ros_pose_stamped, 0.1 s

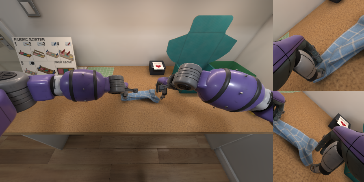R 527 -131 88, 1 1 -100, 99 17 2, 36, tips 15 22 124, 21 73 125, 4 72 125, -13 73 122. L 572 69 16, 1 0 -100, -100 0 -1, 16, tips 16 -33 123, 21 -64 124, 4 -66 125, -12 -63 122. Base. Head 0 46. Camera 186 0 462, 70 0 -72, 0 -100 0
right_pose: {position: {x: 0.5274, y: -0.1311, z: 0.0876}, orientation: {x: 0.644, y: 0.765, z: 0.007, w: 0.003}}
right_gripper: {position: 0.0357}
right_thumb: {thumb_x: 0.0149, thumb_y: 0.0217, thumb_z: 0.1243}
right_index: {index_x: 0.0213, index_y: 0.0725, index_z: 0.1251}
right_middle: {middle_x: 0.0041, middle_y: 0.0723, middle_z: 0.1250}
right_ring: {ring_x: -0.0126, ring_y: 0.0729, ring_z: 0.1220}
left_pose: {position: {x: 0.5717, y: 0.0692, z: 0.0163}, orientation: {x: -0.707, y: 0.707, z: -0.003, w: 0.003}}
left_gripper: {position: 0.0161}
left_thumb: {thumb_x: 0.0157, thumb_y: -0.0334, thumb_z: 0.1227}
left_index: {index_x: 0.0211, index_y: -0.0636, index_z: 0.1241}
left_middle: {middle_x: 0.0039, middle_y: -0.0655, middle_z: 0.1246}
left_ring: {ring_x: -0.0123, ring_y: -0.0628, ring_z: 0.1216}
base: {forward: 0.0000, left: 0.0000, turn_left: 0.000}
head: {pan: 0.000, tilt: 0.801}

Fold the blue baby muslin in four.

right_gripper: {position: 0.0355}
right_thumb: {thumb_x: 0.0150, thumb_y: 0.0214, thumb_z: 0.1243}
right_index: {index_x: 0.0213, index_y: 0.0726, index_z: 0.1251}
right_middle: {middle_x: 0.0042, middle_y: 0.0719, middle_z: 0.1250}
right_ring: {ring_x: -0.0126, ring_y: 0.0730, ring_z: 0.1219}
left_pose: {position: {x: 0.5694, y: 0.0691, z: 0.0157}, orientation: {x: -0.707, y: 0.707, z: -0.004, w: 0.003}}
left_gripper: {position: 0.0036}
left_thumb: {thumb_x: 0.0162, thumb_y: -0.0418, thumb_z: 0.1204}
left_index: {index_x: 0.0211, index_y: -0.0585, index_z: 0.1232}
left_middle: {middle_x: 0.0039, middle_y: -0.0635, middle_z: 0.1241}
left_ring: {ring_x: -0.0123, ring_y: -0.0622, ring_z: 0.1216}
base: {forward: 0.0001, left: -0.0002, turn_left: 0.000}
head: {pan: 0.000, tilt: 0.804}
